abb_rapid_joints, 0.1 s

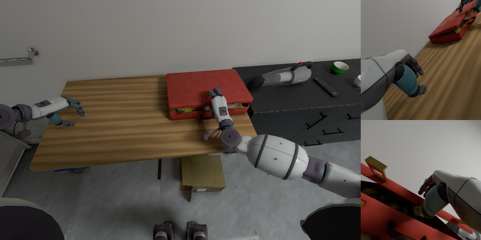R joints 33 50 -66 112 -64 -54 110, 645 -162 122, 84 10 -54, 54 6 84, 41, tips 22 27 153, 30 88 155, 6 88 154. L joints -53 83 35 114 93 -20 -22, 506 480 153, 17 -10 -98, -86 47 -20, 35, tips 21 -30 153, 30 -85 155, 6 -86 154. Torso joints 560. Base. Head 0 56. Camera 111 0 728, 56 0 -83, 0 -100 0
T_ROB_R: MoveAbsJ [32.6,50.3,-66.3,111.5,-63.5,-54.3,110.3], vmax, fine, tool0;
T_ROB_R: g_MoveTo 40.9;
T_ROB_R: Set_thumb [21.9,26.9,153.4];
T_ROB_R: Set_index [30.0,88.3,154.5];
T_ROB_R: Set_middle [5.7,88.1,154.5];
T_ROB_L: MoveAbsJ [-53.3,82.8,35.5,113.7,93.3,-19.6,-21.8], vmax, fine, tool0;
T_ROB_L: g_MoveTo 34.9;
T_ROB_L: Set_thumb [21.1,-30.4,153.1];
T_ROB_L: Set_index [29.9,-85.4,154.7];
T_ROB_L: Set_middle [5.7,-85.9,154.5];
Set_torso [559.8];
Set_base [0.0,0.0,0.0];
Set_head [0.1,56.1];

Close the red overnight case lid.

T_ROB_R: MoveAbsJ [32.0,50.1,-66.4,111.0,-65.0,-54.5,111.1], vmax, fine, tool0;
T_ROB_R: g_MoveTo 39.3;
T_ROB_R: Set_thumb [22.1,28.3,153.3];
T_ROB_R: Set_index [29.5,88.7,154.6];
T_ROB_R: Set_middle [5.7,87.8,154.3];
T_ROB_L: g_MoveTo 35.1;
T_ROB_L: Set_thumb [21.2,-30.4,153.1];
T_ROB_L: Set_index [30.6,-85.3,154.8];
T_ROB_L: Set_middle [5.7,-86.0,154.4];
Set_base [-0.1,0.1,0.0];
